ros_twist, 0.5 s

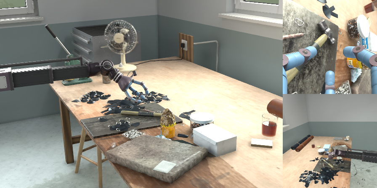R 967 -207 875, 59 -54 -60, -36 -84 40, 51, tips 0 -33 146, 29 17 146, -29 17 146. Camera 206 -1915 1520, 38 87 -32, 91 -41 -3

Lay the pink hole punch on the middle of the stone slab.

twist: {linear: {x: 0.029, y: 0.030, z: -0.030}, angular: {x: 0.30, y: -0.08, z: -0.49}}
gripper: {position: 0.031}
thumb: {thumb_x: 0.000, thumb_y: 0.005, thumb_z: 0.000}
index: {index_x: -0.004, index_y: -0.004, index_z: 0.000}
middle: {middle_x: 0.005, middle_y: -0.001, middle_z: 0.000}
